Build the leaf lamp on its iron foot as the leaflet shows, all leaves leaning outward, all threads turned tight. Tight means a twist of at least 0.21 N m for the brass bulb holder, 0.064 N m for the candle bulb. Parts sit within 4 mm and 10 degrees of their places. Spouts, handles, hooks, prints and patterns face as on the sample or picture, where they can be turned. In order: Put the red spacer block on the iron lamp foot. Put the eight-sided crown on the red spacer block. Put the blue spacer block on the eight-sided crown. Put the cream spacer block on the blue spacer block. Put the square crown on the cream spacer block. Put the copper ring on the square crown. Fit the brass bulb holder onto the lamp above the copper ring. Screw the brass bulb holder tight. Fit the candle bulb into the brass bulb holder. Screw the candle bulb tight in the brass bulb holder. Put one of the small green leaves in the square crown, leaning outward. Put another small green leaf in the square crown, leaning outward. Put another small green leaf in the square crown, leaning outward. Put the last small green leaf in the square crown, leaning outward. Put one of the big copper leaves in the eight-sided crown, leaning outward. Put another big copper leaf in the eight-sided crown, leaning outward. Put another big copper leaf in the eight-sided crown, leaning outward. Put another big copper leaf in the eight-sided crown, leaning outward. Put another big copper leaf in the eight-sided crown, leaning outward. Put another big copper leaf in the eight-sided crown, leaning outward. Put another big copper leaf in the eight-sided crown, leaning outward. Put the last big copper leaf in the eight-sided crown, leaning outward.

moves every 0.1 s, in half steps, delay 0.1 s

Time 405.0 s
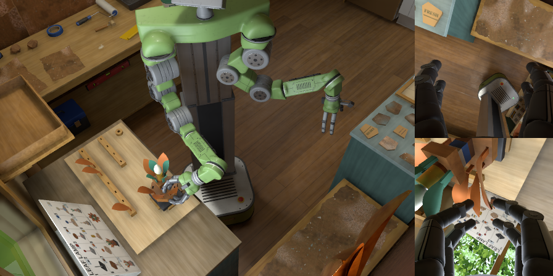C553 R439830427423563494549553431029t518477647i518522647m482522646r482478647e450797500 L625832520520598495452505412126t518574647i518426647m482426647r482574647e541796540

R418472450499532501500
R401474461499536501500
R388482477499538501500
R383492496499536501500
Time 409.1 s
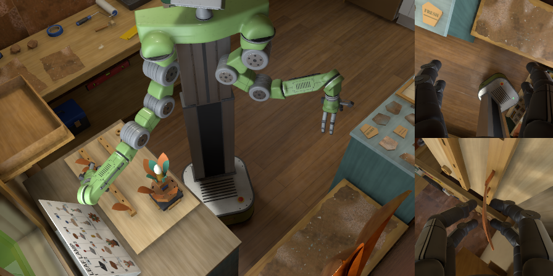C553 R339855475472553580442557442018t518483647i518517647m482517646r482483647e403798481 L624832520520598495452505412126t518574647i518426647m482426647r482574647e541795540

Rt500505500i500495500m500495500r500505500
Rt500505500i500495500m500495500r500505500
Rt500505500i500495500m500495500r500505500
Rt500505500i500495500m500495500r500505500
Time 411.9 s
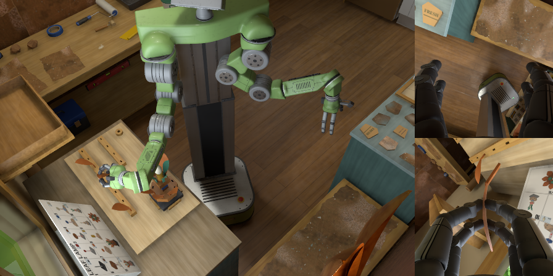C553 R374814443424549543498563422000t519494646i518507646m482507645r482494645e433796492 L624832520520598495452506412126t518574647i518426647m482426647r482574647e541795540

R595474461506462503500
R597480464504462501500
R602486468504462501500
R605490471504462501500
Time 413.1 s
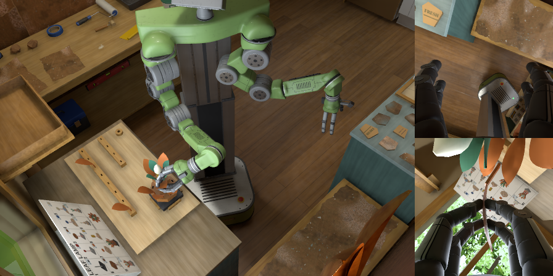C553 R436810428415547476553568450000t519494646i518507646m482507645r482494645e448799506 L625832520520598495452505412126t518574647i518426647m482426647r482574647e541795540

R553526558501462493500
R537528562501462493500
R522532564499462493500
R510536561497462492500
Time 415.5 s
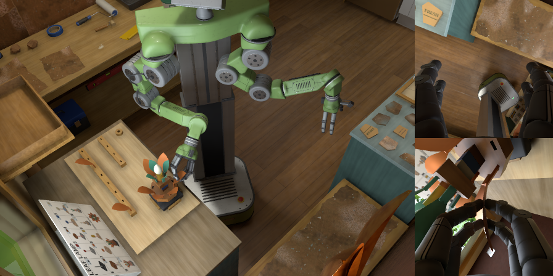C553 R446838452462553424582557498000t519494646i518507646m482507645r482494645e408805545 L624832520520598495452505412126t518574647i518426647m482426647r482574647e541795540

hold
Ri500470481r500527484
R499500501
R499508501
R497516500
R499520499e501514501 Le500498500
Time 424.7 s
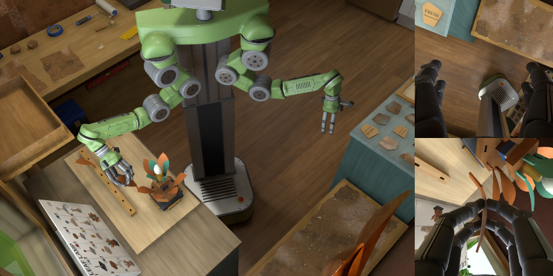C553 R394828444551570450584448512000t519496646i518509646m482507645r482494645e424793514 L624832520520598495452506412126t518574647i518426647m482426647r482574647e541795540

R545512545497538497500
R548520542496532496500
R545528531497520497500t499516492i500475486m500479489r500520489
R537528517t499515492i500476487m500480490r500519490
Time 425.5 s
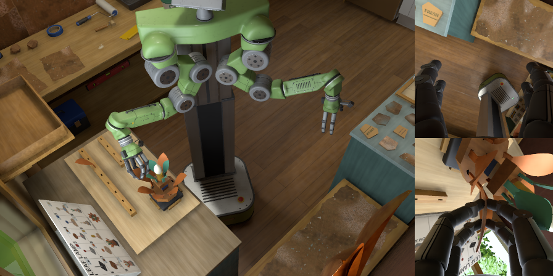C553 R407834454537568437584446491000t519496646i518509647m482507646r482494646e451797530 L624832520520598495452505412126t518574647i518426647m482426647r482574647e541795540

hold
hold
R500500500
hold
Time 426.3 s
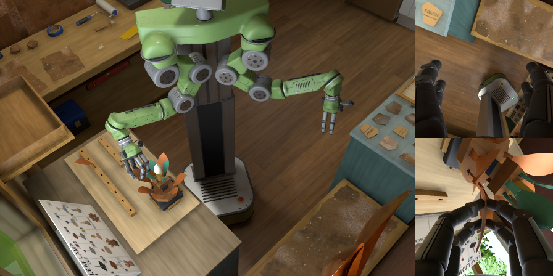C553 R406834454537568437584446491000t519496646i518509647m482507646r482494646e450797530 L624832520520598495452505412126t518574647i518426647m482426647r482574647e541795540

R500502500499496499500
R496508499496488496500e477516486 Le500498500
R494510497497486494500e473522485
R496510499499492496500e482520490 Le500500500
R499510499e494514497
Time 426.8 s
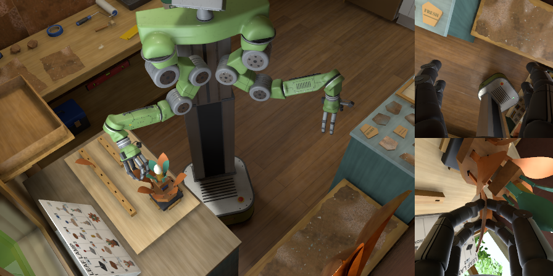C553 R406836453543566438583444497000t519496646i518509647m482507646r482494646e447800528 L624832520520598495452505412126t518574647i518426647m482426647r482574647e541795540

R499512501e500514500 Le500498500
R500510503e500510500
Ri500475486e500504500
hold
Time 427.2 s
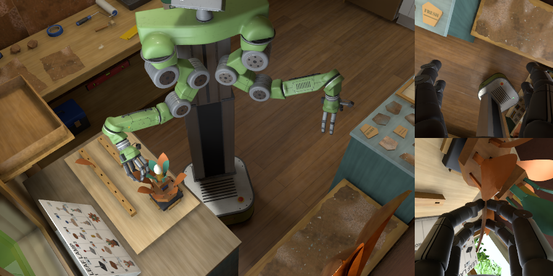C553 R406838453544565438582443498000t519496646i518509647m482507646r482494646e446802528 L624832520520598495452505412126t518574647i518426647m482426647r482574647e541795540

hold
R500508500
R500516500e501516501 Le500498500
R501520501e500518500
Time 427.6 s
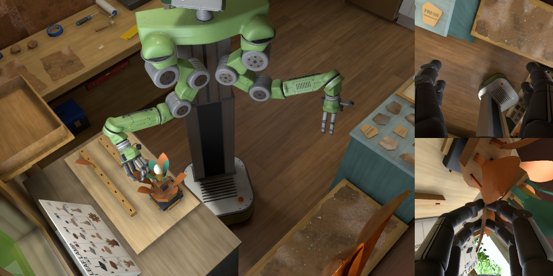C553 R406839453544565438582443498000t519496646i518509647m482507646r482494646e446803528 L624832520520598495452505412126t518574647i518426647m482426647r482574647e541795540

R499516501t500512494i500481490m500485492r500514493e500516500 Le500500500
R499510501t500504498i500493497m500495498r500505498
Rt500499500i500501500m500501500r500499500
R501502501t500499500i500501500m500501500r500499500
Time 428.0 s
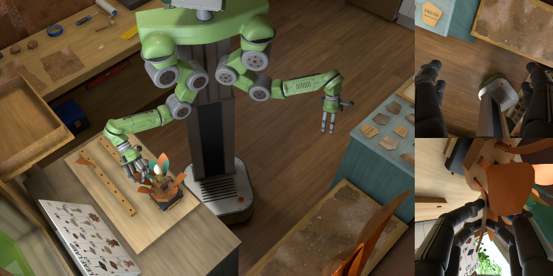C553 R406842453544565438582443498000t519495646i518510647m482508646r482493646e446806528 L624832520520598495452505412126t518574647i518426647m482426647r482574647e541795540

Rt500498500i500501500m500501500r500498500
Rt500498500i500502500m500502500r500498500
Rt500492500i500505500m500505500r500494500
Rt500491500i500506500m500508500r500493500
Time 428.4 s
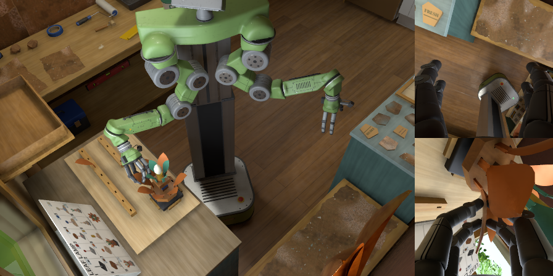C553 R406842453544565438582443498004t519492647i518512647m482510646r482491646e446806528 L624832520520598495452505412126t518574647i518426647m482426647r482574647e541795540

Ri500504500m500505501
Ri500501500
hold
hold
R492492506506506500500
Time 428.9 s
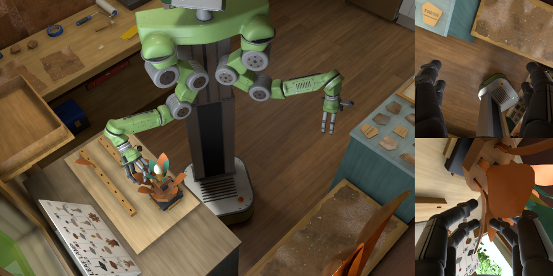C553 R406842453544565438582443498016t519484647i518516647m482516647r482484646e447806528 L624832520520598495452505412126t518574647i518426647m482426647r482574647e541795540

R485480513514514500500
R472466523523522500500e500488500
R463456528527526501500t500498500i500503500m500502500r500497501e494488494
R453454530527528504500t500493500i500507500m500507500r500493501e486488492
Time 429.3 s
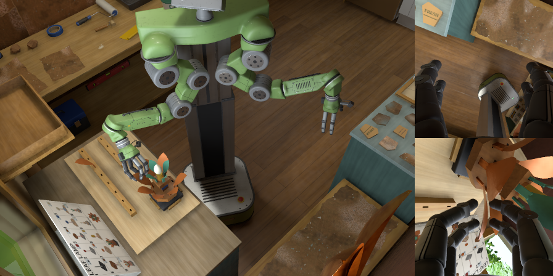C553 R402837456537572442581444483016t519484647i518516647m482516647r482484646e447804528 L624832520520598495452505412126t518574647i518426647m482426647r482574647e541795540

R448458530527528504500r500493500e480488489
R446470526527528504500e473494487
R445480521525528506500e470496485
R446490517527528507500e472498486
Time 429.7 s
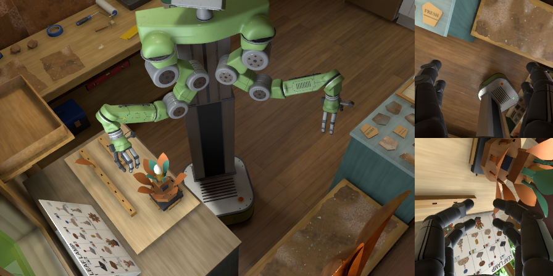C553 R392830462524583450577453457030t519477647i518523647m482523647r482477646e443802526 L624832520520598495452505412126t518574647i518426647m482426647r482574647e541794540

R448498516527528507500
R448506513527528510500
R449510512525528508500
R451512510525528508500
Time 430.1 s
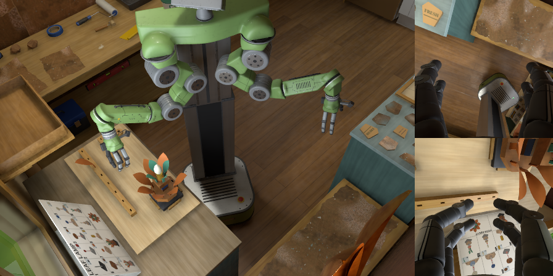C553 R380831466510593463568467435030t519477647i518523647m482523647r482477646e437801523 L624832520520598495452505412126t518574647i518426647m482426647r482574647e541794540

R451514510524530510500
R453516510526530511500
R453518510526528511500
R455518509526528511500
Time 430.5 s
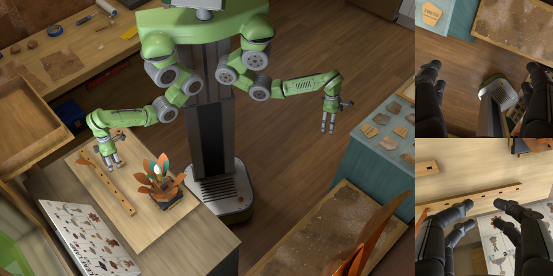C553 R370834468498598480554484417030t519477647i518523647m482523647r482477646e432802519 L624832520520598495452505412126t518574647i518426647m482426647r482574647e541794540

R455518509524530510500
R455518509523530511500
R455516509524528513500
R458516509524528513500
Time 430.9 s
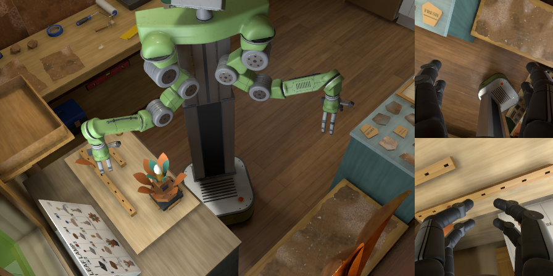C553 R360838470489599498536502407030t519477647i518523647m482523647r482477646e426802515 L624832520520598495452505412126t518574647i518426647m482426647r482574647e541794540

R458516509524528513500
R458516509524528513500
R456516507524528513500
R458516509524530513500
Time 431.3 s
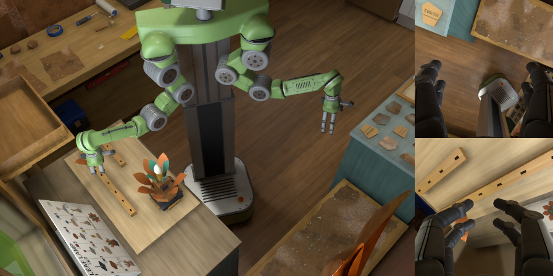C553 R351841472483597519516521404030t519477647i518523647m482523647r482477646e420802509 L624832520520598495452505412126t518574647i518426647m482426647r482574647e541794540

R458516509524528513500
R459516510523528514500
R459516510523528514500
R460516512524528513500
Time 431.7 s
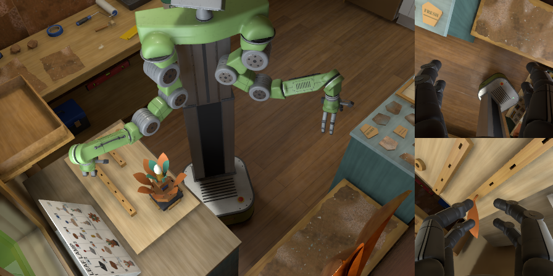C553 R342845475481590539494538408030t519477647i518523647m482523647r482477646e413801501 L624832520520598495452505412126t518574647i518426647m482426647r482574647e541794540

R460514512524526513500
R462512513524526513500
R462512516523526514500
R463512517523528514500
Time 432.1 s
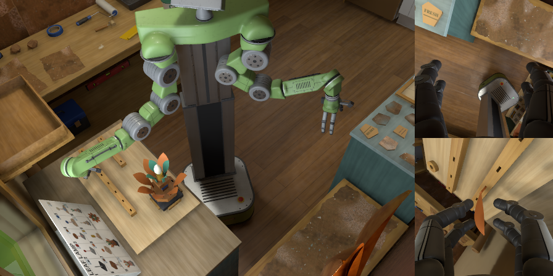C553 R334848477483580558473552419030t519477647i518523647m482523647r482477646e404798493 L624832520520598495452505412126t518574647i518426647m482426647r482574647e541794540

R466510520523526514500
R470508521523526514500
R476508521521524513500
R485504516518520510500
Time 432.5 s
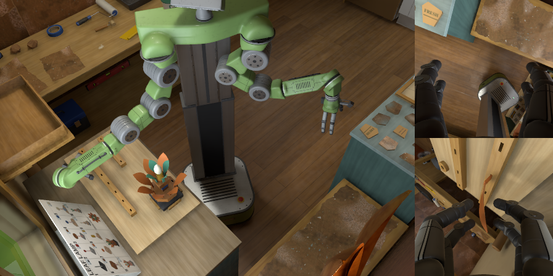C553 R327850482489568573453561436030t519477647i518523647m482523647r482477646e394793486 L624832520520598495452505412126t518574647i518426647m482426647r482574647e541794540

R492502511513514507500e473488482
R497500506506506506500
R501498504
hold
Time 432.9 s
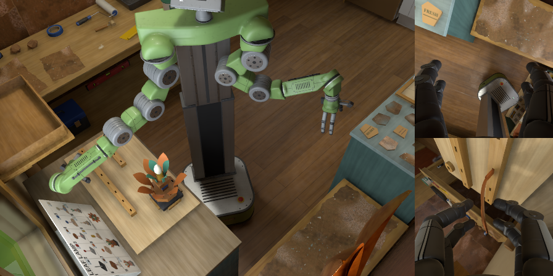C553 R325850483492561579445564446030t519477647i518523647m482523647r482477646e387790481 L624832520520598495452505412126t518574647i518426647m482426647r482574647e541795540

R503498503500500500500
hold
hold
R507508507t500503500i500496499m500496499r500502500
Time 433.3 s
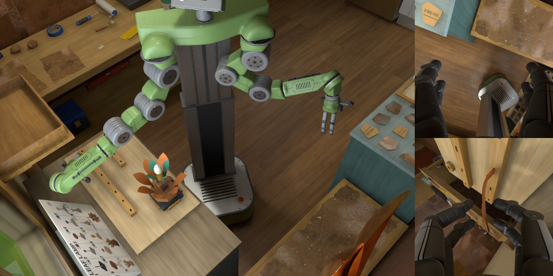C553 R326850483492561579445564446030t519477647i518523647m482523647r482477646e387790481 L624832520520598495452505412126t518574647i518426647m482426647r482574647e541795540

R513516513500502500500t500505500i500494499m500494499r500504500
R511512511t500505500i500494500r500504500
Rt500505500i500495500m500495500r500504500
R503498503t500505500i500496500m500496500r500504500
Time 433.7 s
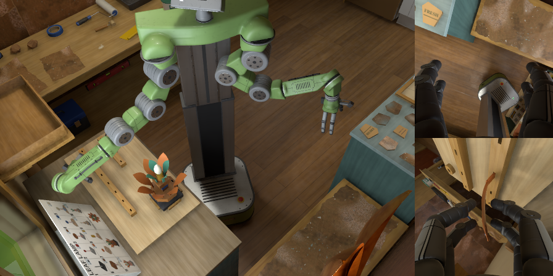C553 R327852485493561579445564446020t519482647i518518647m482518646r482480646e388792482 L624832520520598495452506412126t518574647i518426647m482426647r482574647e541795540

Rt500505500i500495500m500496500r500504500
Rt500505500i500495500m500495500r500504500
Rt500505500i500495500r500504500
Rt500505500i500495500m500496500r500504500
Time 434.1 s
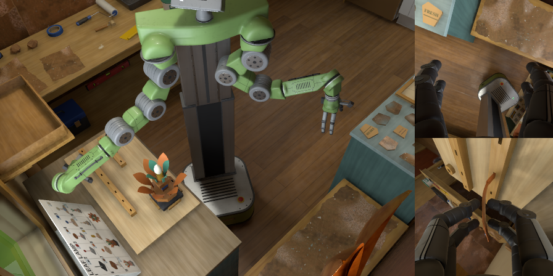C553 R327852485493561579445564446009t519488647i518512647m482513646r482485646e388792482 L624832520520598495452506412126t518574647i518426647m482426647r482574647e541795540

Rt500505500i500495500m500495500r500504500
Rt500503500i500495500m500495500r500504500
Rt500500499i500495500m500495500r500504500
Rt500499499i500500499m500499500r500505500
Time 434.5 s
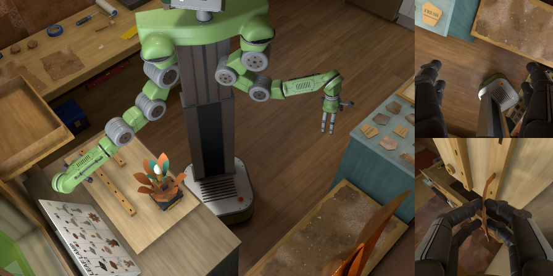C553 R327852485493561579445564446001t519491647i518508647m482509647r482489646e388792482 L624832520520598495452505412126t518574647i518426647m482426647r482574647e541795540

Rr500505500
Rt500507497i500491496m500493496r500506497
Rt500515494i500479490m500480490r500517491
Rt500522489i500469482m500470482r500527483
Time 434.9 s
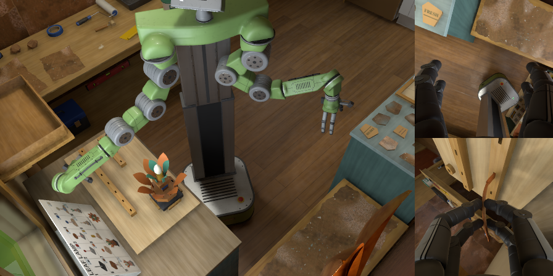C553 R327852485493561579445564446000t519492646i518507646m482508646r482492646e388792482 L624832520520598495452506412126t518574647i518426647m482426647r482574647e541795540

R500494503t500522488i500468481m500469481r500529482
R499476501
R499458501499498499500i500469481
R503458500497488494500m500471482
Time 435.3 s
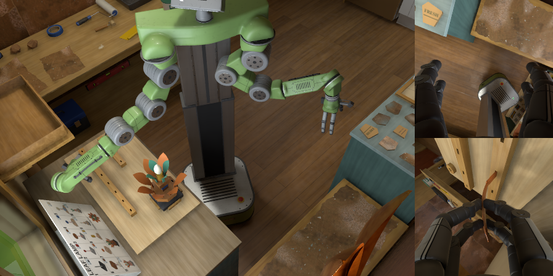C553 R327850485493561579445564446000t519492646i518505646m482506646r482493645e389791482 L624832520520598495452506412126t518574647i518426647m482426647r482574647e541795540

R507468501496478487500
R511478500494470483500
R513484499494466483500
R516490499496464482500e540536525 Le500498500
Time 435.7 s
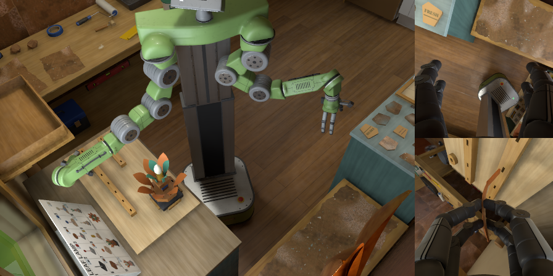C553 R328844484486565575461566436000t519493646i518506646m482506646r482493645e394793486 L624832520520598495452506412126t518574647i518426647m482426647r482574647e541795540

R517494500497464483500
R516496499497466483500
R516498499499466484500
R516496499500464486500
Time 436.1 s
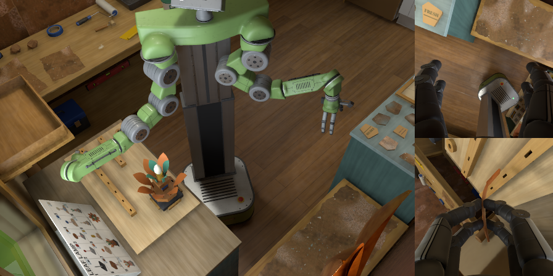C553 R331843483476569568487567427000t519493646i518506646m482506646r482493645e402800491 L624832520520598495452506412126t518574647i518426647m482426647r482574647e541795540

R516500499500464486500
R517500497500464486500
R517500497503464486500
R517500497503462486500
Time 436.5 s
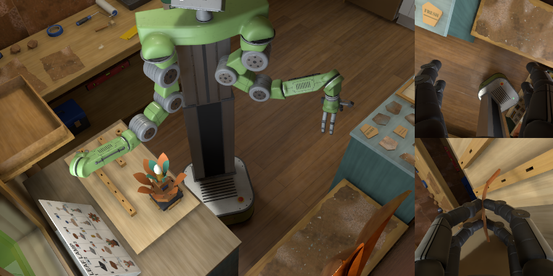C553 R334843482466572560513567427000t519493646i518506646m482506646r482493645e409804496 L624832520520598495452506412126t518574647i518426647m482426647r482574647e541795540

R516502499504462487500
R516502499503464489500
R516502499504464490500t499522487i500469479r500527483
R516504499504462490500
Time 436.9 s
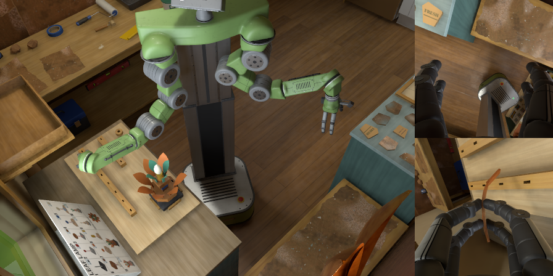C553 R336844481458574552537567435000t519493646i518506646m482506646r482493645e416808501 L624832520520598495452506412126t518574647i518426647m482426647r482574647e541795540

R514506500506462491500
R511506500507464493500
R510506499507466493500
R507506499506472494500
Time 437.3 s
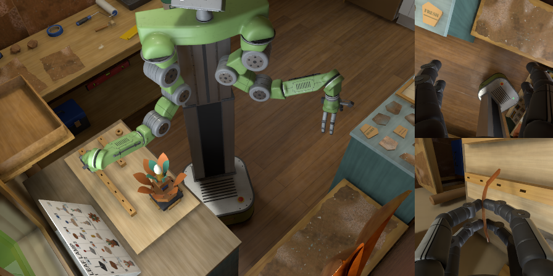C553 R339845480449575543556566450000t518493646i518505646m482506646r482493645e422811507 L624832520520598495452505412126t518574647i518426647m482426647r482574647e541795540

R504504501504480499500
R501504501503488500500
Rr500527485
hold
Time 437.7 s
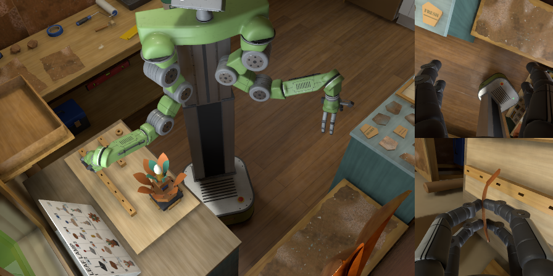C553 R339846480445575538563567460000t518493646i518505646m482506646r482493645e426813511 L624832520520598495452505412126t518574647i518426647m482426647r482574647e541795540

hold
hold
R503498500 B499499500
R506498497 B497499500
R507500496 B496498500
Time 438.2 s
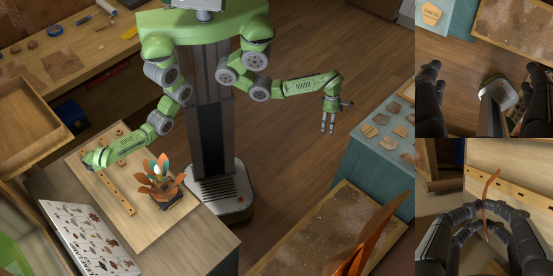C553 R340846479445574538563567460000t518493646i518505646m482506646r482493646e426813511 L624832520520598495452505412126t518574647i518426647m482426647r482574647e541795540

R507500493499500499500 B494497500
R510498490 B493496501
R510498487 B491495501
R514500486t500523487i500468479m500472483 B490494500
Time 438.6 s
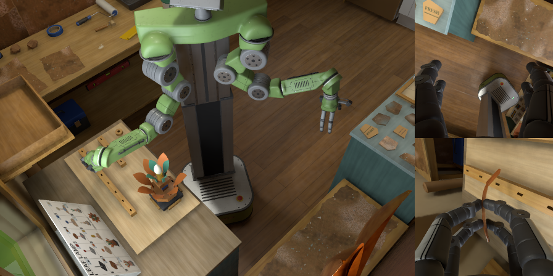C553 R340846479446575538563566460000t518493646i518505646m482506646r482493646e424812512 L622832522520598495452505412126t518574647i518426647m482426647r482574647e539795542

R517500483 B489494500
R517500483 B489494501
R518498482 B488493501
R521498479 B486492500
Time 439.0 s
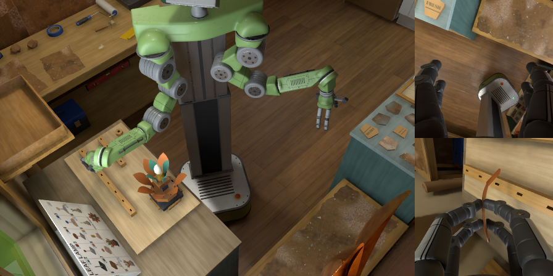C553 R340846479446575538563566460000t519493646i518505646m482506646r482493646e422812515 L619832527520598495452505412126t518574647i518426647m482426647r482574647e536795546

R520500477 B485492500
R520500477 B485492501
R521500479 B485492501
R523498477 B485492500
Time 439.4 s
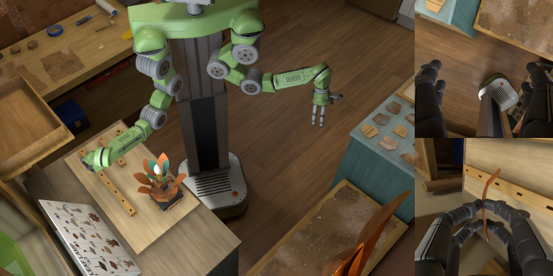C553 R340846479445575538563566460000t519493646i518505646m482506646r482493646e417811518 L615832532520598495453505412126t518574647i518426647m482426647r482574647e532795551

R522498474 B485492500
R522498474500502500500 B485491501
R524500476t500523486r500526485 B485491501
R523500477 B485492501
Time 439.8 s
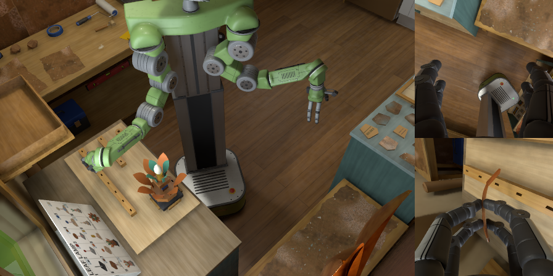C553 R340846479446575538563567460000t519493646i518505646m482506646r482493646e413810521 L610832538520598495453505412126t518574647i518426647m482426647r482574647e527795557

R520500477 B485492500
R520498480 B486493500
R520498480 B487493500
R518498482 B488494501
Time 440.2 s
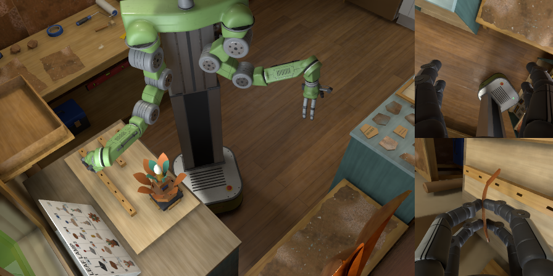C553 R340846479446575538563566460000t519493646i518506646m482506646r482493646e409809523 L606832543520598495453505412126t518574647i518426647m482426647r482574647e523795562

R517498483 B489494501
R514500486 B491494500
R513500487 B492495500
R511500489 B493496500
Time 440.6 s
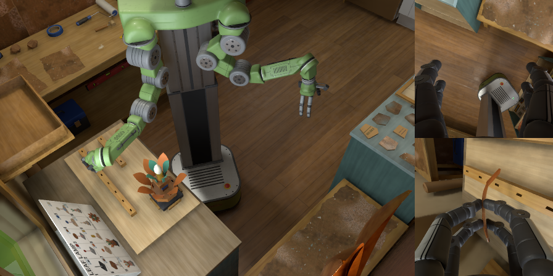C553 R340846479446575538563566460000t519493646i518506646m482506646r482493646e406809525 L603832547520598495453505412126t518574647i518426647m482426647r482574647e520795566

R508500491 B494497501
R508498494 B495497500
Ri500467478m500472484r499526486
R501498499
